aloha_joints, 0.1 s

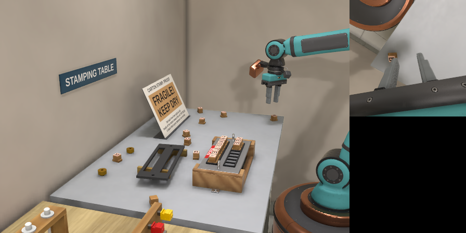R joints 34 -30 131 0 77 21, 306 -166 112, 3 -2 -100, 83 56 2, 37. Camera 714 1428 527, 1 -96 -29, -100 -1 -1
[0.599, -0.525, 2.291, 0.003, 1.340, 0.375, 0.33]

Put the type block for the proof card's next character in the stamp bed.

[0.770, -0.483, 2.326, 0.004, 1.290, 0.378, 0.33]
